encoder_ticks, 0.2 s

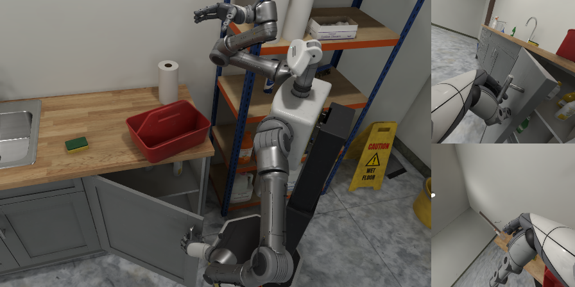R joints 87 16 -11 142 42 -115 134, 426 49 1069, 19 97 -17, 98 -18 6, 104, tips 9 -10 133, 25 112 135, 7 113 135, -11 113 131. L joints -35 57 -26 92 -137 -27 -111, 265 375 236, 48 -69 -55, -82 -57 0, 20, tips 16 -35 133, 24 -71 135, 6 -71 135, -11 -77 131. Torso joints 823. Camera -77 1084 1541, 28 -68 -68, -89 -46 9
3035,2233,1919,3661,2530,741,3572,104,9,-10,133,25,112,135,7,113,135,-11,113,131,1650,2702,1747,3097,485,1738,783,20,16,-35,133,24,-71,135,6,-71,135,-11,-77,131,823

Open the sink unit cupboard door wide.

3034,2234,1919,3660,2529,742,3571,104,9,-10,133,25,112,135,7,113,135,-11,113,131,1649,2701,1748,3099,486,1741,781,33,15,-27,134,25,-76,135,7,-77,136,-11,-82,131,823
